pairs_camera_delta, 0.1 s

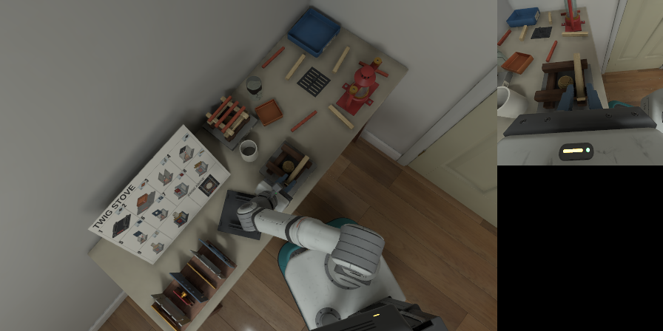R 135 52 1275, 57 -45 68, 76 61 -24, 24. Camera 1340, -9 -27 -96

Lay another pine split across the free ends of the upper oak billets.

position x=+0 y=-4 z=-11 rotation rx=-0.2 ry=-0.5 rz=+0.1
